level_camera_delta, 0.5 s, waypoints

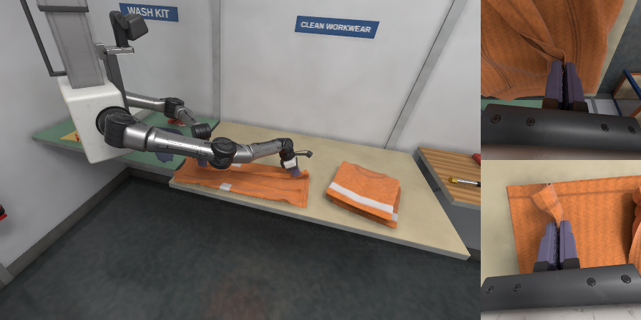R 317 703 927, 51 85 -9, -17 0 -98, 4. L -153 670 932, -1 100 -1, -42 -1 -91, 3. Base. Camera 1555, 3 57 82, 100 -5 0

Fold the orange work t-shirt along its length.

R499509496500505502496 L497538487501504499502 B500500500
